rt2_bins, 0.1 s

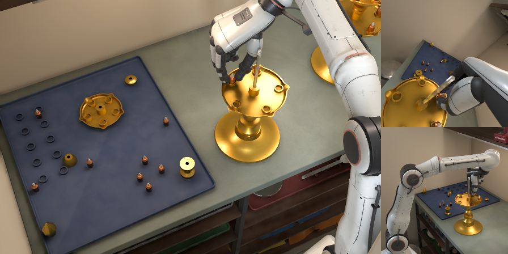R 558 -61 218, -2 7 -100, 37 93 6, 3, tips 22 48 176, 23 79 179, 9 65 89, -14 61 80, -31 60 72. Base. Camera -40 506 1182, 46 -34 -82, -60 -80 -1

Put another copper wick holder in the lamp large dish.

0 128 128 128 128 128 128 255 128 123 129 127 133 130 128 128 128 128 128 128 128 128 128 128 128 128
